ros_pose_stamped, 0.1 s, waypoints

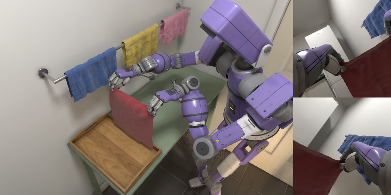R 580 -240 324, 68 16 -72, 70 16 70, 0, tips 14 44 122, 21 54 125, 4 57 124, -12 51 120. L 445 -41 323, 68 18 -71, -66 -29 -70, 0, tips 16 -42 122, 21 -53 125, 4 -53 124, -12 -48 121. Base. Camera 620 554 972, -19 -71 -68, -96 28 -2
right_pose: {position: {x: 0.5796, y: -0.2400, z: 0.3240}, orientation: {x: 0.575, y: 0.726, z: 0.295, w: 0.234}}
right_gripper: {position: 0.0000}
right_thumb: {thumb_x: 0.0138, thumb_y: 0.0439, thumb_z: 0.1219}
right_index: {index_x: 0.0209, index_y: 0.0538, index_z: 0.1249}
right_middle: {middle_x: 0.0041, middle_y: 0.0566, middle_z: 0.1235}
right_ring: {ring_x: -0.0123, ring_y: 0.0510, ring_z: 0.1204}
left_pose: {position: {x: 0.4448, y: -0.0409, z: 0.3234}, orientation: {x: -0.763, y: 0.523, z: -0.249, w: 0.287}}
left_gripper: {position: 0.0000}
left_thumb: {thumb_x: 0.0156, thumb_y: -0.0416, thumb_z: 0.1219}
left_index: {index_x: 0.0212, index_y: -0.0525, index_z: 0.1247}
left_middle: {middle_x: 0.0044, middle_y: -0.0527, middle_z: 0.1236}
left_ring: {ring_x: -0.0121, ring_y: -0.0478, ring_z: 0.1212}
base: {forward: 0.0000, left: 0.0000, turn_left: 0.000}

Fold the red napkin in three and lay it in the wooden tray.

right_pose: {position: {x: 0.5796, y: -0.2400, z: 0.3060}, orientation: {x: 0.579, y: 0.729, z: 0.288, w: 0.225}}
right_thumb: {thumb_x: 0.0161, thumb_y: 0.0515, thumb_z: 0.1190}
right_index: {index_x: 0.0202, index_y: 0.0476, index_z: 0.1219}
right_middle: {middle_x: 0.0040, middle_y: 0.0578, middle_z: 0.1235}
right_ring: {ring_x: -0.0123, ring_y: 0.0510, ring_z: 0.1203}
left_pose: {position: {x: 0.4448, y: -0.0409, z: 0.3054}, orientation: {x: -0.766, y: 0.526, z: -0.241, w: 0.279}}
left_gripper: {position: 0.0004}
left_thumb: {thumb_x: 0.0165, thumb_y: -0.0492, thumb_z: 0.1196}
left_index: {index_x: 0.0201, index_y: -0.0458, index_z: 0.1216}
left_middle: {middle_x: 0.0044, middle_y: -0.0525, middle_z: 0.1233}
left_ring: {ring_x: -0.0121, ring_y: -0.0481, ring_z: 0.1212}
base: {forward: 0.0000, left: 0.0001, turn_left: 0.000}
